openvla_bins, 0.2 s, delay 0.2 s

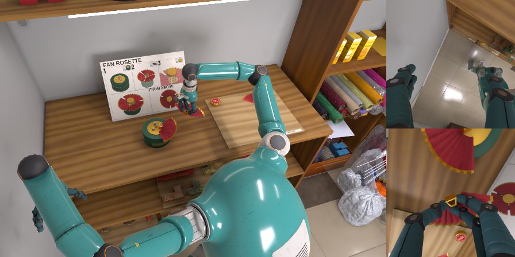R -26 -85 1356, -6 64 77, -66 -60 45, 7, tips 0 -13 145, 12 17 147, -12 4 145. L -411 258 889, -5 67 74, 74 -47 47, 126, tips 0 75 145, 12 -74 147, -12 -74 147. Base. Camera 1089, 5 -67 -74

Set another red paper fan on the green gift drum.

87 136 122 135 91 84 0 128 128 128 128 128 127 128 127 128 128 128 128 128 128 128 255 128 128 128 128 128 128 128 128 128 128 128 128
